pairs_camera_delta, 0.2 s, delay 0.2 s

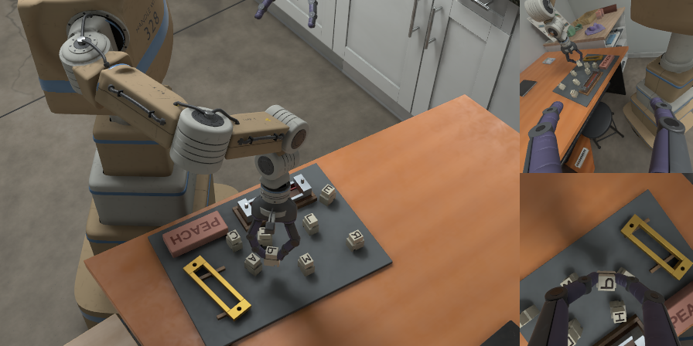R 25 168 1533, -3 83 55, -99 -12 12, 19, tips 0 -18 146, 0 18 146. L 61 -369 1727, -32 94 -7, -82 -24 51, 126, tips 0 75 146, 0 -74 147. Base. Camera 2137, -2 -63 -78

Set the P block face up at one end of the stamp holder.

R: position x=-8 y=-51 z=+4 rotation rx=-0.9 ry=-19.9 rz=-24.1 grip=-15 thumb thumb_x=+0 thumb_y=+12 thumb_z=-5 index index_x=+0 index_y=-17 index_z=-7 | L: position x=+0 y=+0 z=+0 rotation rx=+0.1 ry=+0.0 rz=+0.0 | base forward=+0 left=+0 turn_left=+0.0
